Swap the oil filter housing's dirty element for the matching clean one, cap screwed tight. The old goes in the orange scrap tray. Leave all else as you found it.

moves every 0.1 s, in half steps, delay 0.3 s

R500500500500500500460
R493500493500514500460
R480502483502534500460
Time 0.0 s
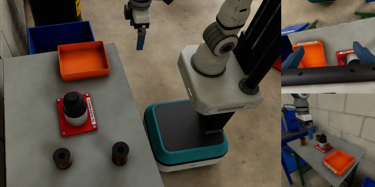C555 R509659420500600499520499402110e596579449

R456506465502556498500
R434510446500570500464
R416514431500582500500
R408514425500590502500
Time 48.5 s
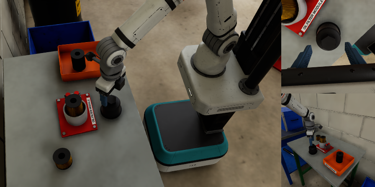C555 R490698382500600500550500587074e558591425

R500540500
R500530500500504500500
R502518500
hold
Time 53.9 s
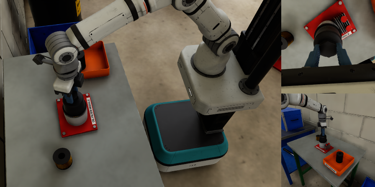C555 R459688373500600500527500596035e537606417

R500504500502620502500
R500504500502620502500
R500504500502620502500
R500504500502620502500
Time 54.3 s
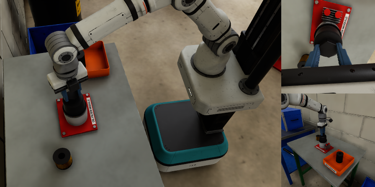C555 R459688373501600500588500547035e537606417

R500504500502618502500
R500504500504618502500
R500502500504620502500
R500502500504620500500
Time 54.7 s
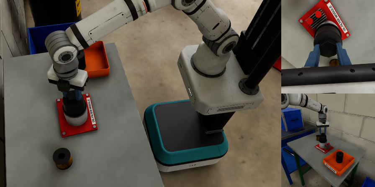C555 R459689373501600499594499467035e537606417

R500502500504620500500
R500502500504618500500
R500502502504618500500
R500502502504618500500
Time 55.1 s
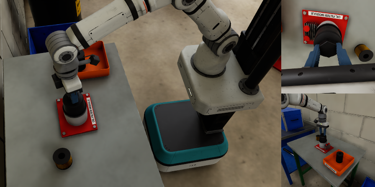C555 R459689373500600498539498408035e537606417

R500502502504618500500
R500500502504618500500
R500500502504618498500
R500500502504616498500
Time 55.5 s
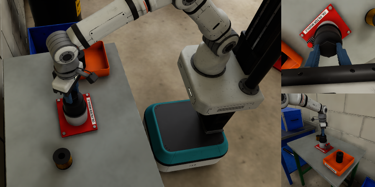C555 R459689373500600498458498409035e537606417

R500500502502600498500
R500500502502578498514
R500500502502544498500
hold
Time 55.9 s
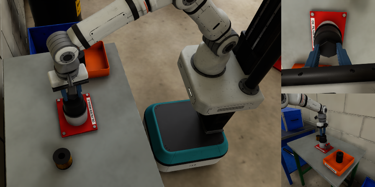C555 R459689373499600499405499468035e538606417

hold
R500500498500496500500
R500498498500474500500
R500498500500446500500
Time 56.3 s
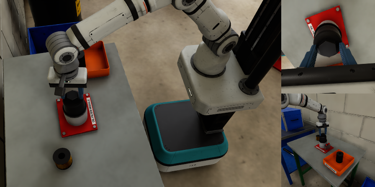C555 R459689373500600500400500495049e537606417

R502498500500414498500
R502500500500394498500
R500500500500386500500
R500500500500384500500
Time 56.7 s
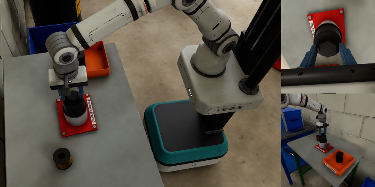C555 R459689373500600500405500470049e537606417

R500498500500382500500
R500500500500382498500
R500500500500384498500
R500500500500384498500
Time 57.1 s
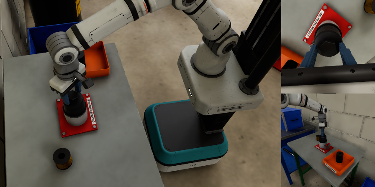C555 R459689373500600500455500411049e537606417

R500500500500384500500
R500500500500382500500
R502498500500382498500
R500498500500382498500
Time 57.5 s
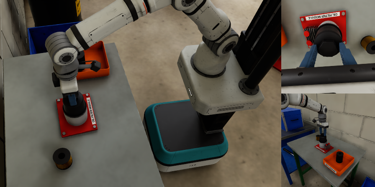C555 R459689373500600500535500406049e537606417

R500500500500384498500
R500500502500384500500
R502500502498384500500
R502498500498382500500
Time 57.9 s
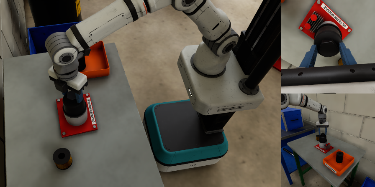C555 R458689373500600500596500472049e537606417

R500500500500382498500
R500500500500386500500
R500500500500402500500
R500498500500424500500
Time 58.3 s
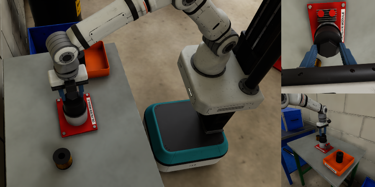C555 R459689373500600499591500542049e537606417

R500500500500456500500
hold
hold
R500498500500500500460
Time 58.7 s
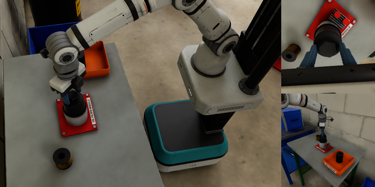C555 R459689373500600500548500588049e537606417

R500500500500500500460
R500500500500500500460
R502498500500502500460
hold
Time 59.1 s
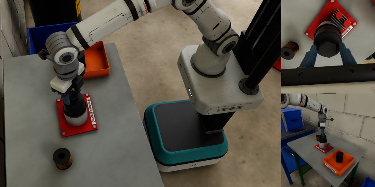C555 R459689373500600500545500589045e537606417

R502498500500500500500
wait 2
R502498500500526500500
R502498500500556500500
R500498500500584500500
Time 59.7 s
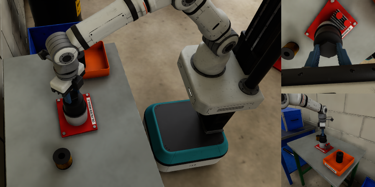C555 R458689373500600500546500589035e537606417

R500498500500602500500
R500498500500612500500
R500498500502614502500
R500498500502614502500
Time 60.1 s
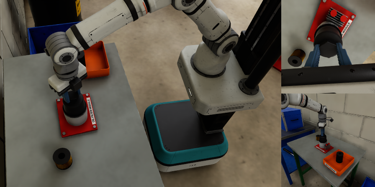C555 R459689373500600500572500569035e537606417

R500498500502614502500
R500498500502614502500
R500498500502614502500
R500498500502614502500
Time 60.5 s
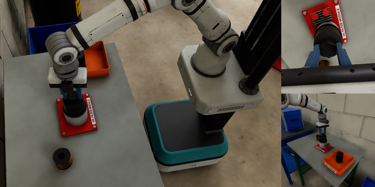C555 R459689373500600499600500497035e537606417

R500498500502614500500
R498498500504614500500
R498498500504614500500
R498498500504614500500
